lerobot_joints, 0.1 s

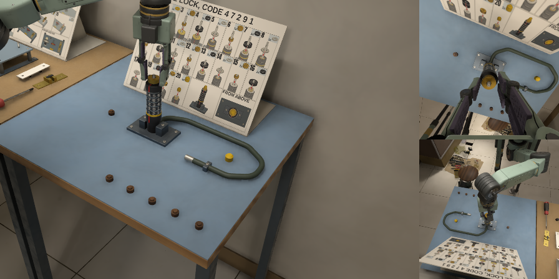R joints -28 119 88 66 63 103 -63, 797 -97 173, 0 0 -100, 36 -93 0, 35. Torso joints 578. Base. Camera 80 -643 679, 70 37 -61, 52 -85 8
{"j1.pos": -27.6, "j2.pos": 119.3, "j3.pos": 88.0, "j4.pos": 66.5, "j5.pos": 63.3, "j6.pos": 103.1, "j7.pos": -63.5, "grip.pos": 29, "t1.pos": 578.0, "forward.pos": 0.0, "left.pos": 0.0, "turn_left.pos": 0.0}

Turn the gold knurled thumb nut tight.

{"j1.pos": -27.7, "j2.pos": 119.5, "j3.pos": 88.2, "j4.pos": 66.5, "j5.pos": 63.0, "j6.pos": 102.9, "j7.pos": -92.4, "grip.pos": 29, "t1.pos": 577.3, "forward.pos": 0.1, "left.pos": 0.2, "turn_left.pos": 0.0}
